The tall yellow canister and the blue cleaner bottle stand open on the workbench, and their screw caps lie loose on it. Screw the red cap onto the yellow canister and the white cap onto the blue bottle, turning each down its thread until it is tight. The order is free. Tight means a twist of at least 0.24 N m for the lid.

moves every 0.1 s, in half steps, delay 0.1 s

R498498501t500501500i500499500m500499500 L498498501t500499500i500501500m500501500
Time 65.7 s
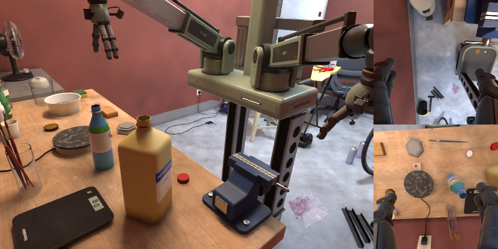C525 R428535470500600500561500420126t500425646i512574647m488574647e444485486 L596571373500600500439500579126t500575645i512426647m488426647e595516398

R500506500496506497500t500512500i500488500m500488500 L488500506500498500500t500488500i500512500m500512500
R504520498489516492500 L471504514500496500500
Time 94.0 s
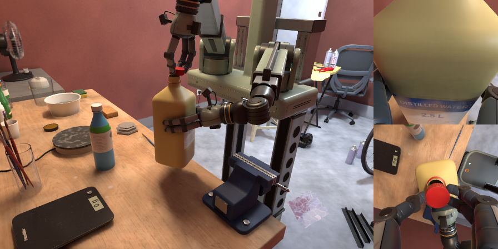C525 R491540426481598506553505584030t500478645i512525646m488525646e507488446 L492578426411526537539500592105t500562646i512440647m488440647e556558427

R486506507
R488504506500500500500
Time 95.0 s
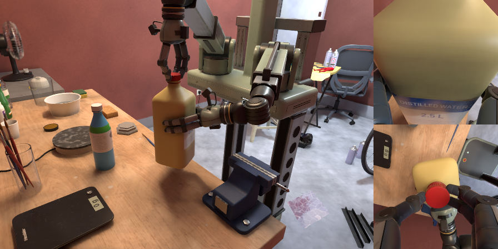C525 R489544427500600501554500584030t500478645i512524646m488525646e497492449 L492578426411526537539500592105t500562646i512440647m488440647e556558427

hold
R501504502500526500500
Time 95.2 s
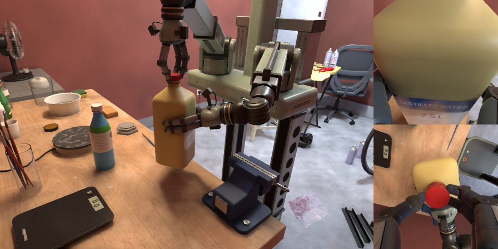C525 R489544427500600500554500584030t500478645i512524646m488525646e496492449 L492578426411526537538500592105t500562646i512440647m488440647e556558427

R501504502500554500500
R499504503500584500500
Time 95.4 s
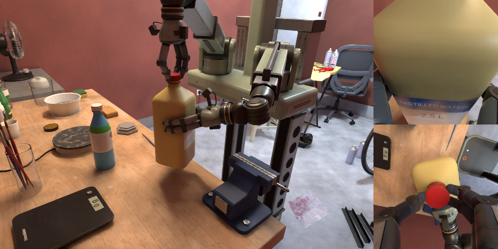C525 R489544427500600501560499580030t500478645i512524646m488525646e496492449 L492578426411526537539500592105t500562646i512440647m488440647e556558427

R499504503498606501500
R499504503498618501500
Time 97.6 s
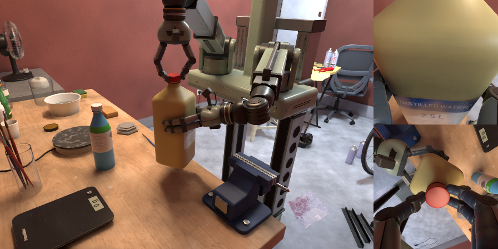C525 R490544428500600500400500497030t500477645i512524646m488525646e497492450 L492578426411526537539500592105t500562646i512440647m488440647e556558427

R500502500500594500500
R500502500500574500500
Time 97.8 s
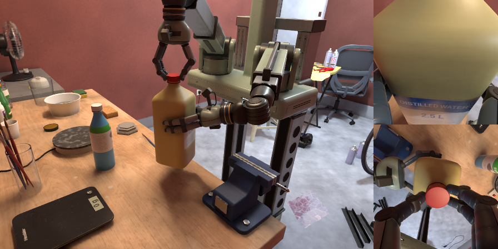C525 R490545427500600500405500530030t500477645i512524646m488525646e497492450 L492578426411526537539500592105t500562646i512440647m488440647e556558427

R500502500500558500500
R500502500500544500500
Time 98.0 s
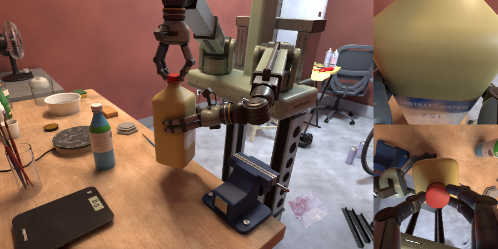C525 R490545427500600500413500549030t500477645i512524646m488525646e497492450 L492578426411526538539500592105t500562646i512440647m488440647e556558426

R500502500500534500500
R501502502500522500500
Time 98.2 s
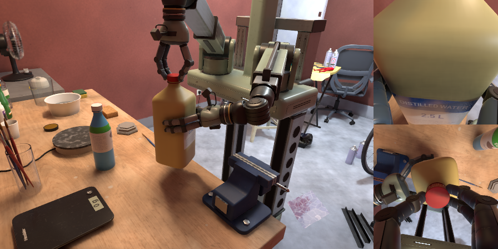C525 R490545427500600500419500559030t500477645i512524646m488525646e497492450 L492578426411526538540500592105t500563646i512440647m488440647e556558426

hold
hold
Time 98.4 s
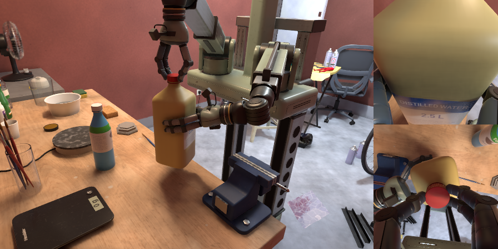C525 R490545427500600500423500563030t500477645i512524646m488525646e497492450 L492578426411526538540500592105t500563646i512440647m488440647e556558426

hold
R500500500t500516494i500487496m500486496
Rt500506498i500496499m500495499
Rt500499500i500501500m500501500
R499498503t500497500i500503500m500503500
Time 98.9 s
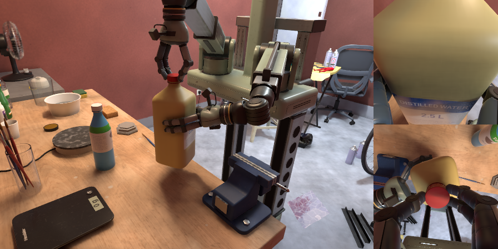C525 R490545427500600500423500564031t500477645i512524646m488525646e497492450 L492578426411526538540500592105t500562646i512440647m488440647e556558426

R499488503t500495500i500505500m500505500
R499476503t500487500i500512500m500512500
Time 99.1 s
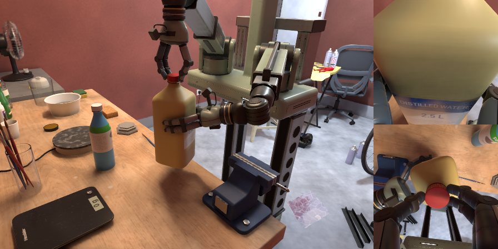C525 R490544427500600500423500564035t500475645i512526646m488527646e497492450 L492578426411526538539500592105t500562646i512440647m488440647e556558426

R501464502t500487500m500508500
R501460502t500491501i500507501 L499498498
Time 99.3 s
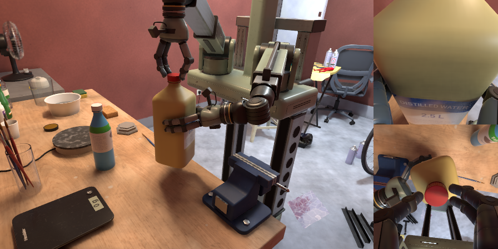C525 R490542427500600500424500565047t500468645i512531646m488533646e497491450 L492578426411526537539500592105t500562646i512440647m488440647e556558426

R501464502t500497501m500501501 L492502484
R499472503 L485506465
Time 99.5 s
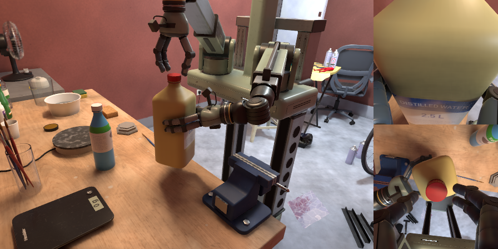C525 R490539427500600500424500565057t500462645i512536646m488536646e497488449 L492578426411526537539500592105t500562646i512440647m488440647e556558426

R498482501t500501500 L475512441
L466516423
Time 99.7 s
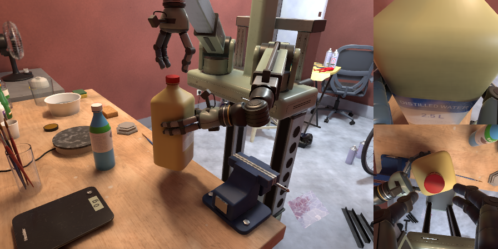C525 R490537427500600500424500565057t500462646i512536647m488536647e497486449 L490579423411526537539500592105t500562646i512440647m488440647e555559424

L459520406
L454522396
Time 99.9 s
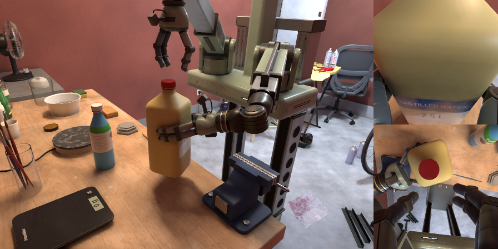C525 R490536427500600500424500565056t500463646i512536647m488536647e497485449 L487581415411526537539500592105t500562646i512440647m488440647e552560417

L454522391
L457520396
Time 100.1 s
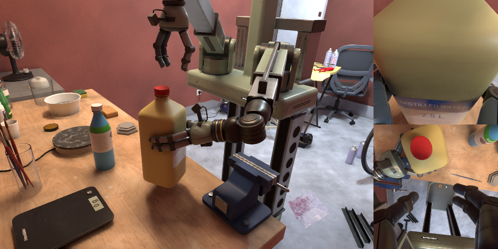C525 R490536427500600500424500565056t500463646i512536647m488536647e497485449 L483583406411526538539500592105t500562646i512440647m488440647e548562408

L460520408
L466522423
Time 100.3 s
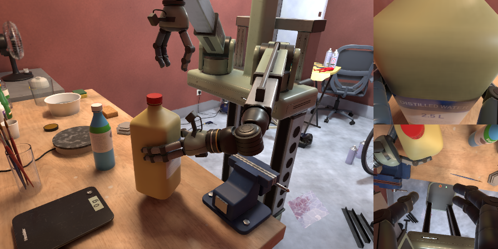C525 R490536427500600500424500565056t500463646i512536647m488536647e497485449 L479585396411526538539500592105t500562646i512440647m488440647e544564398

L475528441
L482532460
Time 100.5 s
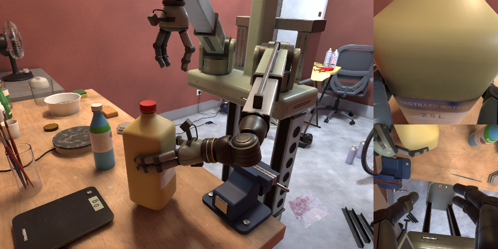C525 R490536427500600500424500565056t500463646i512536647m488536647e497485449 L476587389411526538539500592105t500562646i512440647m488440647e541566391

L492532479
L496528493
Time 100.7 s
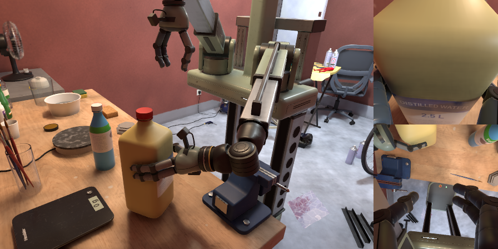C525 R490536427500600500424500565056t500463646i512536647m488536647e497485449 L475590386411526538539500592105t500562646i512440647m488440647e539569386

hold
hold
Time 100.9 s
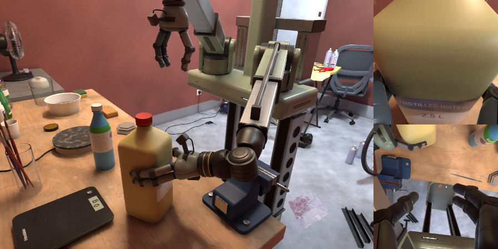C525 R490536427500600500424500565056t500463646i512536647m488536647e497485449 L475593385411526537539500592105t500562646i512440647m488440647e539572385

L499500503
hold
hold
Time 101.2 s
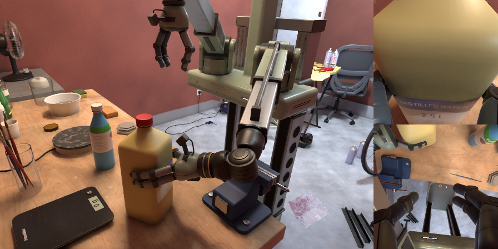C525 R490536427500600500424500565056t500463646i512536647m488536647e497485449 L475593385411526537539500592105t500562646i512440647m488440647e539572385

Lt500488502i500511501m500511501
L500498500t500501500i500500501m500500501
Lt500502500i500498500m500498500
Lt500504500i500496500m500496500
Lt500509500i500490500m500490500
L502498499t500511500i500490500m500490500
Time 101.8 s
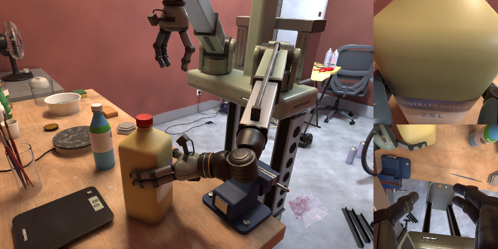C525 R490536427500600500424500565056t500463646i512536647m488536647e497485449 L475593385411526537539500592110t500566646i512438647m488438647e539572385

L515494495i500491500m500491500
L534488487t500503500
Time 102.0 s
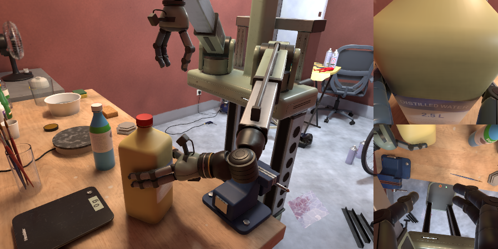C525 R490536427500600500424500565056t500463646i512536647m488536647e497485449 L475593385411526537539500592125t500573646i512430647m488430647e539572385

L556480478i500498500m500498500
L572476470t500499500
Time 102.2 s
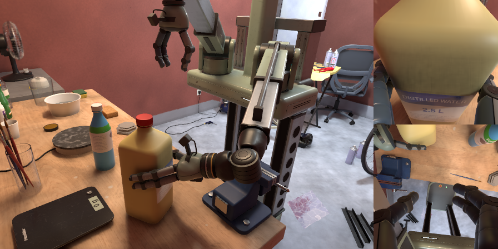C525 R490536427500600500424500565056t500463646i512536647m488536647e497485449 L477593384411526537538500592126t500576646i512426647m488426647e541572384

L581472466
L586470466
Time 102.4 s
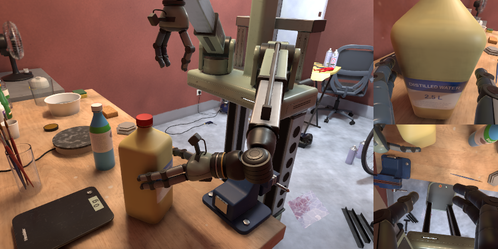C525 R490536427500600500424500565056t500463646i512536647m488536647e497485449 L484591382411526537538500592126t500575646i512426647m488426647e546570382

L580468468
L571466471
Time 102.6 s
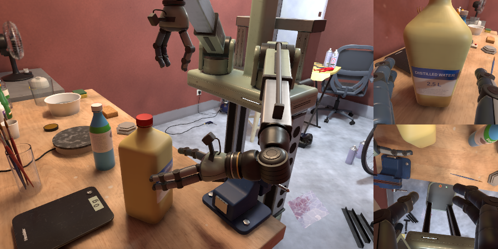C525 R490536427500600500424500565056t500463646i512536647m488536647e497485449 L491589378411526537538500592126t500575646i512426647m488426647e553568380

L557468476
L545474482
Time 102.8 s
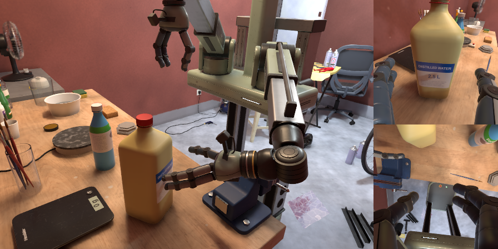C525 R490536427500600500424500565056t500463646i512536647m488536647e497485449 L498586376411526537538500592126t500575646i512426647m488426647e558566377

L529482490
hold
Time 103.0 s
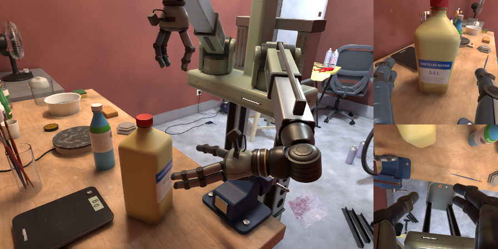C525 R490536427500600500424500565056t500463646i512536647m488536647e497485449 L503583374411526537538500592126t500575646i512426647m488426647e562564375

hold
hold
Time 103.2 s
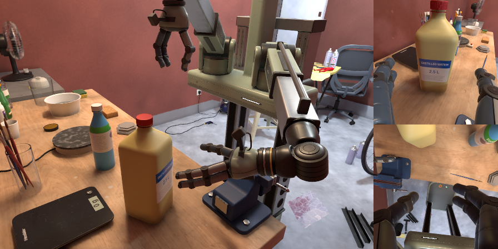C525 R490536427500600500424500565056t500463646i512536647m488536647e497485449 L504582373411526537538500592126t500575646i512426647m488426647e563563375

hold
hold
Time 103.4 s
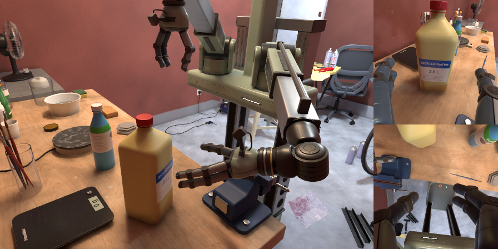C525 R490536427500600500424500565056t500463646i512536647m488536647e497485449 L504582373411526537539500592126t500575646i512426647m488426647e563563375

hold
hold
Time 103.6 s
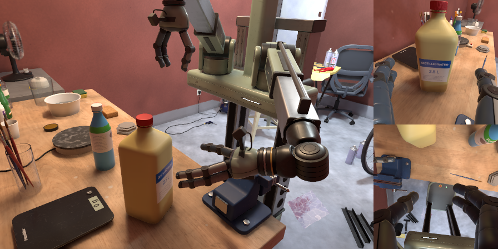C525 R490536427500600500424500565056t500463646i512536647m488536647e497485449 L504582373411526537539500592126t500575646i512426647m488426647e563563375

hold
hold
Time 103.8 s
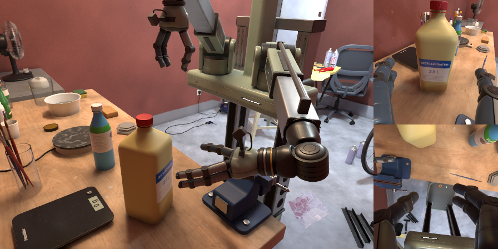C525 R490536427500600500424500565056t500463646i512536647m488536647e497485449 L504582373411526537539500592126t500575646i512426647m488426647e563563375

hold
hold
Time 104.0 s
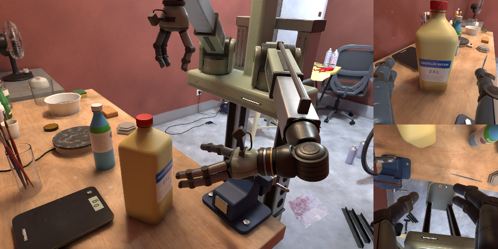C525 R490536427500600500424500565056t500463646i512536647m488536647e497485449 L504582373411526537539500592126t500575646i512426647m488426647e563563375

done
